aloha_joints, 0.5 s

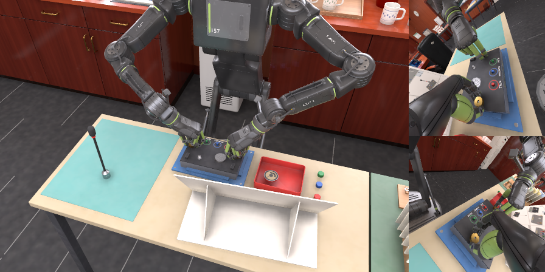R joints 62 30 -80 86 98 -64 -61, 428 -36 863, 0 -1 -100, -31 95 -1, 17, tips 15 30 124, 24 63 125, 6 63 125, -10 42 57, -22 41 51. L joints 68 54 -96 109 71 -36 -3, 428 143 861, 0 0 -100, -49 87 0, 17, tips 14 -31 124, 24 -63 125, 6 -62 125, -10 -41 57, -21 -41 52. Torso joints 471. Base. Camera 1280 328 1789, -68 -25 -69, -32 95 -2
[1.192, 0.949, -1.674, 1.902, 1.246, -0.622, -0.054, 0.17, 0.014, -0.031, 0.124, 0.024, -0.063, 0.125, 0.006, -0.062, 0.125, -0.010, -0.041, 0.057, -0.021, -0.041, 0.052, 1.078, 0.519, -1.392, 1.507, 1.706, -1.112, -1.070, 0.18, 0.015, 0.030, 0.124, 0.024, 0.063, 0.125, 0.006, 0.063, 0.125, -0.010, 0.042, 0.057, -0.022, 0.041, 0.051, 0.471, 0.000, 0.000, 0.000]

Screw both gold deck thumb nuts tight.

[1.236, 0.810, -1.649, 1.606, 1.941, -0.933, -1.201, 0.02, 0.016, -0.044, 0.120, 0.023, -0.057, 0.124, 0.006, -0.057, 0.122, -0.010, -0.044, 0.055, -0.021, -0.042, 0.050, 0.884, 0.632, -1.257, 1.823, 1.076, -0.941, -0.088, 0.02, 0.016, 0.040, 0.122, 0.023, 0.058, 0.124, 0.006, 0.058, 0.123, -0.011, 0.043, 0.056, -0.021, 0.041, 0.051, 0.472, 0.000, 0.000, 0.000]
